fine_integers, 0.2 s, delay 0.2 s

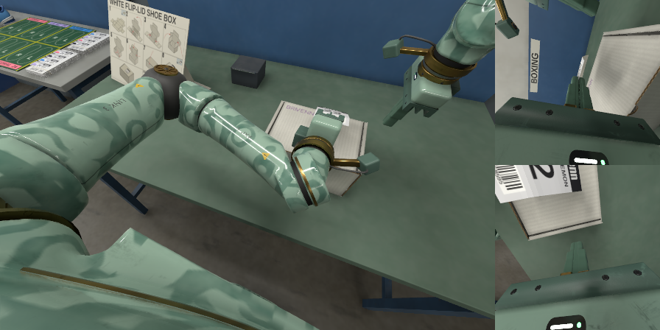R 603 -122 196, 10 7 -99, 99 4 10, 0. L 525 6 207, 98 -6 -20, -20 -2 -98, 0. Base. Head 25 55. Camera 156 30 503, 52 24 -82, 42 -91 0
60252,-12197,19586,21521,22478,1862,0,52516,618,20679,-13434,13931,-11685,21,0,0,0,4355,9604

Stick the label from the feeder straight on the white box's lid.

60272,-11707,19455,21523,22477,1859,0,52553,741,20188,-13433,13932,-11688,0,-5,-5,1,4355,9604
